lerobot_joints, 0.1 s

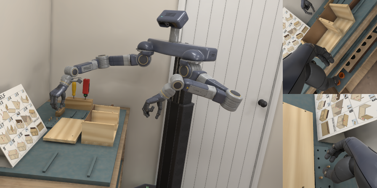R joints 45 79 -94 59 86 -46 -6, 654 -287 133, -3 0 -100, 94 33 -3, 20, tips 14 30 124, 24 65 125, 7 64 125, -10 40 66, -21 39 59. L joints 90 71 -89 126 91 -69 -28, 338 211 204, 0 1 -100, -50 87 1, 34, tips 15 -22 125, 24 -71 125, 6 -71 126, -10 -40 66, -22 -39 60. Torso joints 685. Base. Camera 1301 1229 678, -63 -74 -25, -77 62 10
{"right_j1.pos": 45.4, "right_j2.pos": 78.8, "right_j3.pos": -93.8, "right_j4.pos": 59.3, "right_j5.pos": 86.1, "right_j6.pos": -45.6, "right_j7.pos": -6.1, "right_grip.pos": 21, "right_thumb_x.pos": 14.5, "right_thumb_y.pos": 29.8, "right_thumb_z.pos": 123.8, "right_index_x.pos": 24.2, "right_index_y.pos": 64.7, "right_index_z.pos": 125.4, "right_middle_x.pos": 6.6, "right_middle_y.pos": 64.5, "right_middle_z.pos": 125.0, "right_ring_x.pos": -9.7, "right_ring_y.pos": 40.2, "right_ring_z.pos": 65.7, "right_little_x.pos": -21.0, "right_little_y.pos": 39.2, "right_little_z.pos": 59.1, "left_j1.pos": 90.2, "left_j2.pos": 70.6, "left_j3.pos": -88.9, "left_j4.pos": 125.6, "left_j5.pos": 91.0, "left_j6.pos": -69.1, "left_j7.pos": -28.2, "left_grip.pos": 36, "left_thumb_x.pos": 15.2, "left_thumb_y.pos": -22.3, "left_thumb_z.pos": 124.7, "left_index_x.pos": 24.0, "left_index_y.pos": -71.4, "left_index_z.pos": 125.1, "left_middle_x.pos": 6.5, "left_middle_y.pos": -71.5, "left_middle_z.pos": 125.8, "left_ring_x.pos": -10.1, "left_ring_y.pos": -40.4, "left_ring_z.pos": 66.0, "left_little_x.pos": -21.6, "left_little_y.pos": -38.6, "left_little_z.pos": 59.5, "t1.pos": 684.7, "forward.pos": 0.0, "left.pos": 0.0, "turn_left.pos": 0.0}

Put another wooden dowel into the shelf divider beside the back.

{"right_j1.pos": 40.9, "right_j2.pos": 75.4, "right_j3.pos": -93.7, "right_j4.pos": 48.2, "right_j5.pos": 86.0, "right_j6.pos": -42.1, "right_j7.pos": -7.5, "right_grip.pos": 21, "right_thumb_x.pos": 14.4, "right_thumb_y.pos": 29.4, "right_thumb_z.pos": 123.8, "right_index_x.pos": 23.8, "right_index_y.pos": 65.0, "right_index_z.pos": 125.4, "right_middle_x.pos": 6.6, "right_middle_y.pos": 64.5, "right_middle_z.pos": 125.0, "right_ring_x.pos": -9.8, "right_ring_y.pos": 40.2, "right_ring_z.pos": 65.8, "right_little_x.pos": -21.2, "right_little_y.pos": 39.2, "right_little_z.pos": 59.3, "left_j1.pos": 90.2, "left_j2.pos": 70.5, "left_j3.pos": -89.1, "left_j4.pos": 125.6, "left_j5.pos": 91.0, "left_j6.pos": -69.0, "left_j7.pos": -28.3, "left_grip.pos": 36, "left_thumb_x.pos": 15.3, "left_thumb_y.pos": -22.4, "left_thumb_z.pos": 124.7, "left_index_x.pos": 24.0, "left_index_y.pos": -71.2, "left_index_z.pos": 125.1, "left_middle_x.pos": 6.5, "left_middle_y.pos": -71.7, "left_middle_z.pos": 125.9, "left_ring_x.pos": -10.1, "left_ring_y.pos": -40.7, "left_ring_z.pos": 65.8, "left_little_x.pos": -21.1, "left_little_y.pos": -38.7, "left_little_z.pos": 59.3, "t1.pos": 685.2, "forward.pos": 0.0, "left.pos": 0.0, "turn_left.pos": 0.0}
